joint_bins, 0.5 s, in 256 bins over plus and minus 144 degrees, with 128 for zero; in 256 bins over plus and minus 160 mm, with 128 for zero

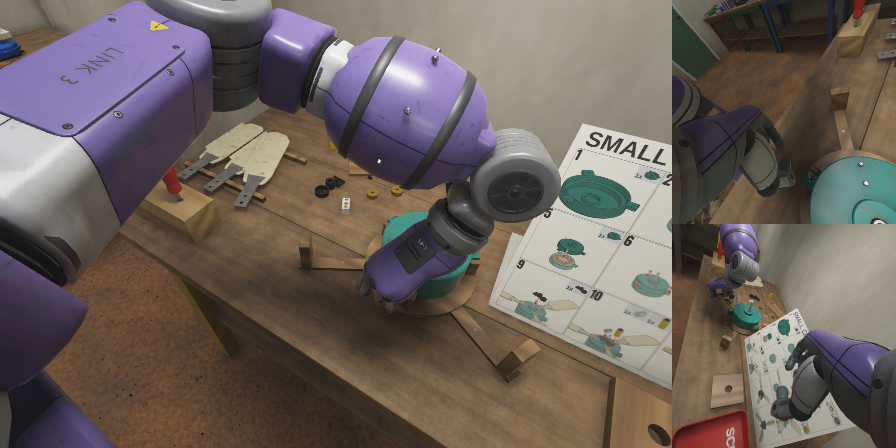R joints 101 75 -43 99 108 -88 -26, 463 -332 321, 0 0 -100, 61 79 0, 16, tips 17 25 106, 17 69 108, 6 44 74, -10 40 66. L joints 124 25 -110 105 104 -95 -132, 415 106 100, 25 1 -97, 81 -55 20, 6, tips 18 -32 107, 18 -62 108, 6 -43 74, -10 -40 66. Torso joints 412. Base. Head 32 47. Camera 160 43 492, 58 36 -73, 53 -85 0

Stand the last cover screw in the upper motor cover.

128 128 128 128 128 128 128 43 128 128 128 128 128 128 128 128 128 128 128 128 130 122 123 130 118 124 112 16 128 128 128 128 128 128 128 128 128 128 128 128 127 128 128 128 128 128
